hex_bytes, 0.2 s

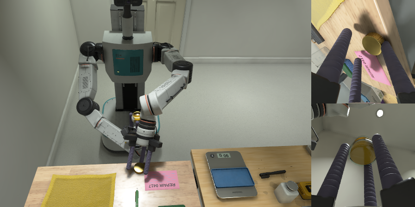R -43 728 699, 0 -100 0, 84 0 54, 50. L -25 751 457, -16 79 -60, 19 62 76, 61. Camera 777, 4 67 74, 100 -5 0

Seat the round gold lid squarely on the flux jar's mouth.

800800800800800800A857FE7FE8067F98037FEA59
